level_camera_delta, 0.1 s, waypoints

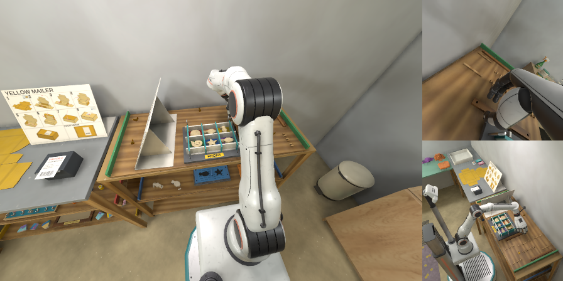R 158 589 701, 1 100 0, 99 -1 16, 34, tips 21 39 177, 34 94 178, 9 94 178, -14 57 94, -30 55 85. Base. Camera 652, 0 77 64, 100 0 0

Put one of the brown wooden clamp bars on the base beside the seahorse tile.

R500521500499499500501t500500500r500500500l500500500 B500500500
